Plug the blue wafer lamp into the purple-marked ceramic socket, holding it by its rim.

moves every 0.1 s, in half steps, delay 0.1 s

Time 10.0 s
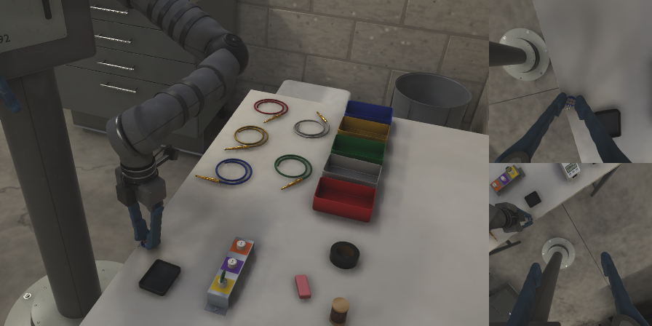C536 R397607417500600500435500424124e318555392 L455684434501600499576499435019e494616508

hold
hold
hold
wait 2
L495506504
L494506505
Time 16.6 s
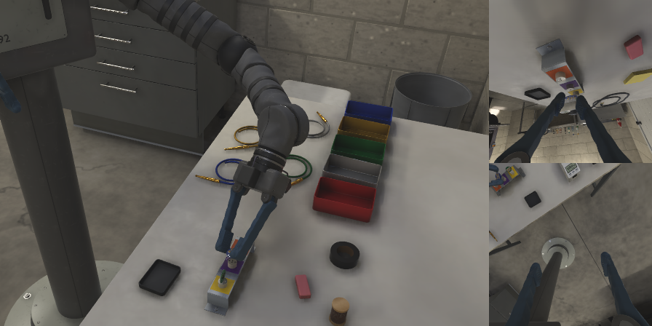C536 R397607417500600500435500424124e318555392 L498669411463568437569474432024e501626533

L502512499
L503524497
L503528497
L500524497500500500507
L499514498
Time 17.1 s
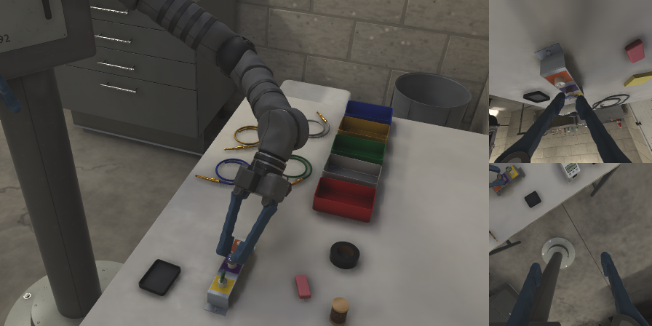C536 R397607417500600500435500424124e318555392 L499673411463568437569474432024e500627532

L500508500
hold
hold
hold
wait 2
L498506501504500517500
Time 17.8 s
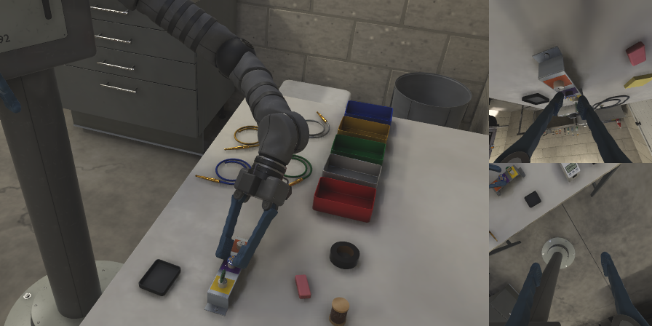C536 R397607417500600500435500424124e318555392 L499673411463568437569474432030e499627532

L500504503509502535500
L501504502512504548500
L501502502510504549484
L500500500507502536500
hold
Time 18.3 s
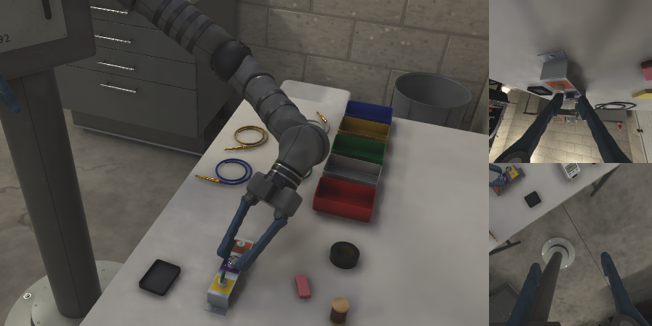C536 R397607417500600500435500424124e318555392 L499674411444558441571498430031e497625523

hold
hold
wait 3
L500488500
L500476500502502496500
L494468502506514476500
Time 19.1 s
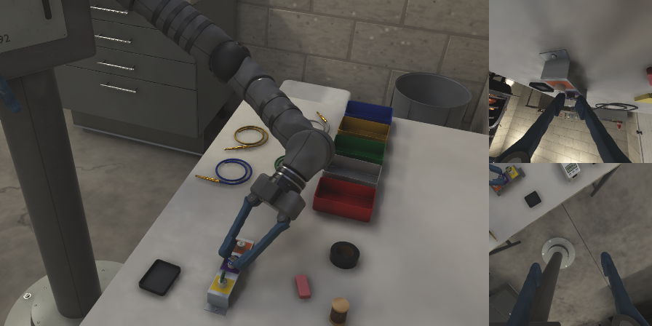C536 R397607417500600500435500424124e318555392 L499672411443558441572500430023e497625522

L485470505511526454500
L480472507515540429500
L474478509519548415500
L475482511522554402500
L475488514523556398500
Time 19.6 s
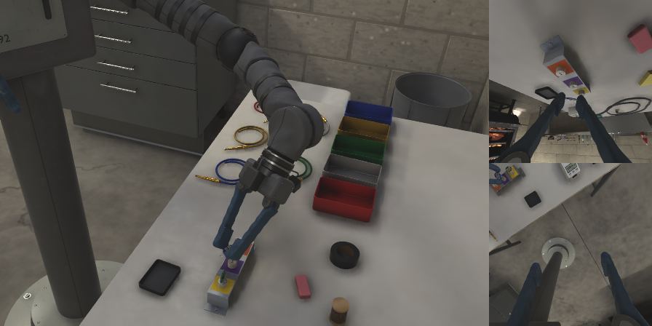C536 R397607417500600500435500424124e318555392 L496667412461582459550482415023e502611519

L476492512524558393500
L478496514524558393500
L479502513524556395500
L481508511523554401500e461420420
L484512509521548411500e451414415
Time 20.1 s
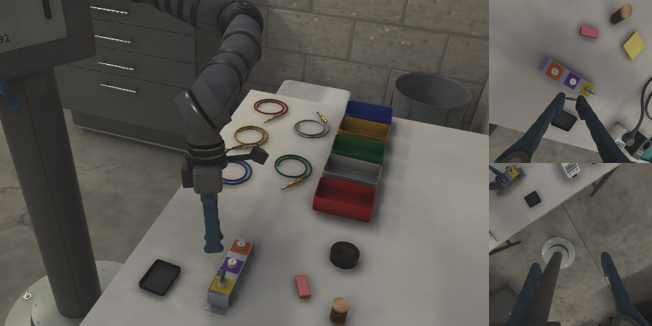C536 R397607417500600500435500424124e319555392 L491666415520596480493481402023e500593506

L488514508519542423500e441410416
L494508505511526448500e454432440
Le473462468
hold
hold
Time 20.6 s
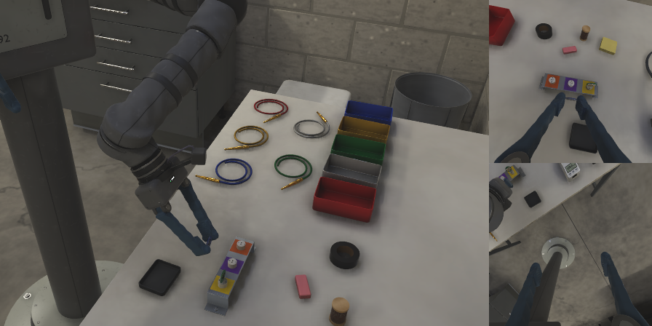C536 R397607417500600500435500424124e319555392 L489668416554582481467500406023e492581495

L500502500
hold
hold
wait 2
L517502496
L535504491
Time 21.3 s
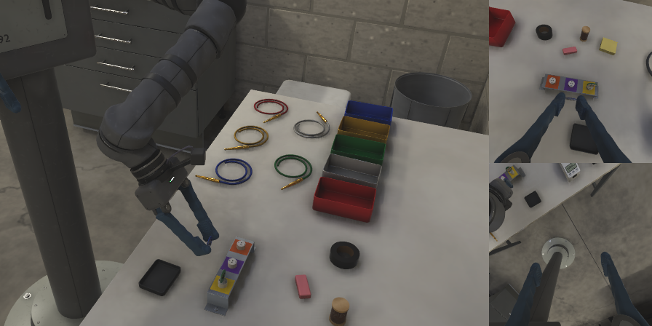C536 R397607417500600500435500424124e318555392 L489669416554582481467500406023e492581495

L546508487
L541512486
L528508489
hold
hold
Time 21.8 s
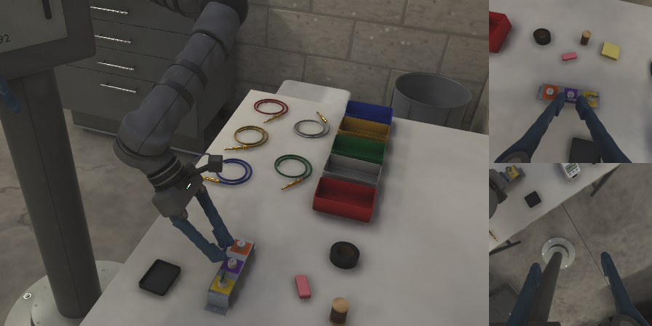C536 R397607417500600500435500424124e318555392 L497670413554582481467500406023e493583496

hold
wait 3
L510502497
L520502493
L520506493
L512508495
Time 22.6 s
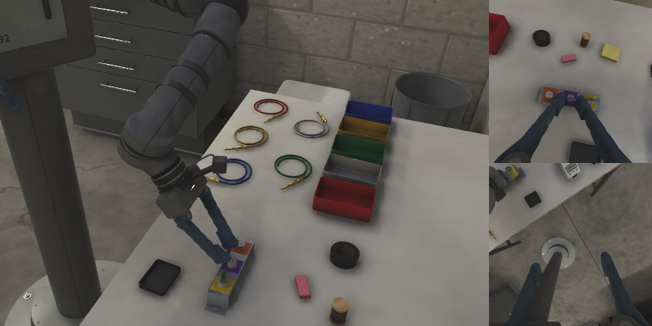C536 R397607417500600500435500424124e318555392 L499670413554582481467500406023e493584496

L503512497
L502512499
L500514500
L500514500
L500514500
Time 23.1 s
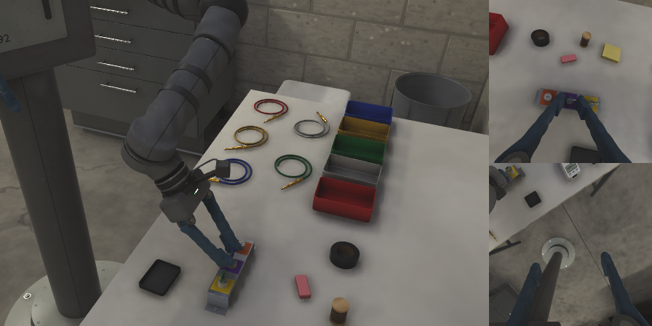C536 R397607417500600500435500424124e318555392 L499673412554582481467500406023e493585496

hold
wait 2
L501510502
L501514502
L501516502
L500516500
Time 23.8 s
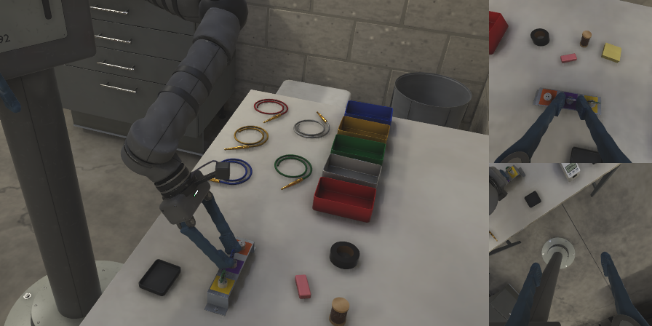C536 R397607417500600500435500424124e318555392 L499674412554582480467499406023e493586496

hold
hold
L500506500
L500500500
hold
L500498500
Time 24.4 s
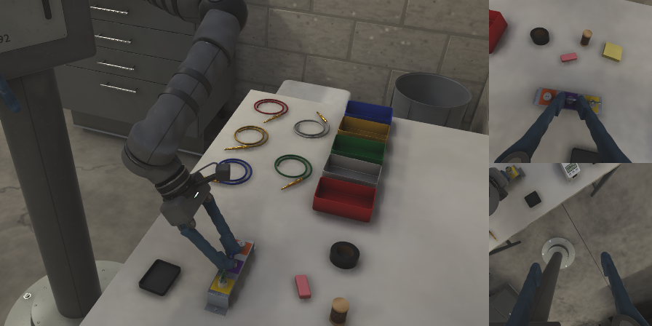C536 R397607417500600500435500424124e318555392 L500674412554582481467500406023e493586496

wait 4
L500500500500500500510
L500500500502500499509
hold
hold
hold
